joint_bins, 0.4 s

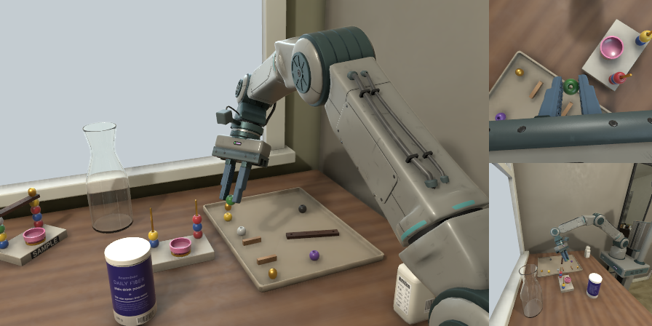R joints -4 51 -7 63 28 89 42, 637 94 137, -35 39 -85, 76 65 -1, 20. Torso joints 487. Base. Camera -185 346 541, 88 -30 -36, -33 -94 -2

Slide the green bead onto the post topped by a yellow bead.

117 114 117 152 154 99 169 39 128 128 128 128
